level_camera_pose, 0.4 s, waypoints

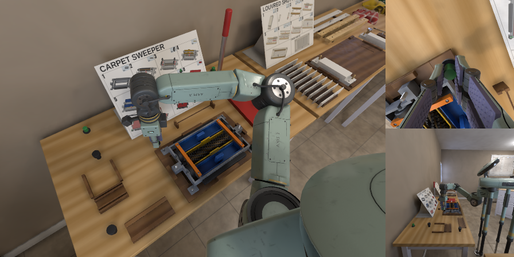R -118 605 368, -1 100 1, -9 -1 100, 15. Base. Camera 694, 2 82 57, 100 -2 0
R470651342499600501491499600015 B500500500

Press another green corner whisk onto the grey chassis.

R476658341500600500491500600000
